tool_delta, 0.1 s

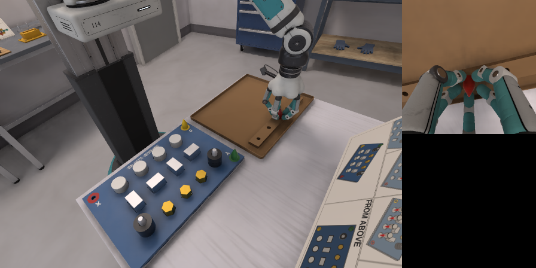R 234 475 550, 0 100 0, 93 0 -37, 26, tips 0 -21 147, 20 -7 147, 12 17 146, -12 17 147, -20 -6 147. Camera 513, -6 71 70, 100 8 0

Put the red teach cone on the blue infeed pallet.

R500500505500500500499i500500500m500500500r500500500l500500500
